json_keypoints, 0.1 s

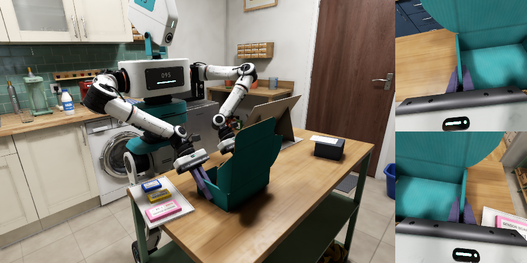R 581 -95 27, 70 6 -71, 6 -100 -2, 9. L 563 135 29, 70 7 -71, 7 -100 -2, 9. Base. Camera 1118 -525 504, -77 55 -32, 59 80 -4
{"right": {"points": [496.3, -102.3, 112.0, 579.6, -80.2, 27.1, 581.5, -109.2, 26.4]}, "left": {"points": [479.4, 126.5, 114.1, 564.3, 120.1, 28.3, 562.1, 149.1, 29.0]}, "base": [0.0, 0.0, 0.000]}

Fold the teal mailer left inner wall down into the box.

{"right": {"points": [495.2, -97.2, 110.8, 578.6, -76.8, 26.0, 580.5, -103.1, 25.6]}, "left": {"points": [475.4, 130.8, 114.5, 560.7, 125.5, 29.3, 558.7, 151.8, 29.8]}, "base": [0.1, 0.0, 0.000]}
